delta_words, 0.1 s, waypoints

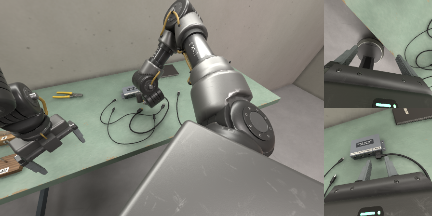R -102 486 583, -31 58 75, 93 0 38, 38. L -302 393 192, 0 100 0, 56 0 83, 110. Camera 1385, 0 71 70, 100 0 0

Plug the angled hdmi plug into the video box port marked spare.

R right 17 up 39 near 29 tipaway 0 open 5 L right 1 up 1 near 1 tipaway 0
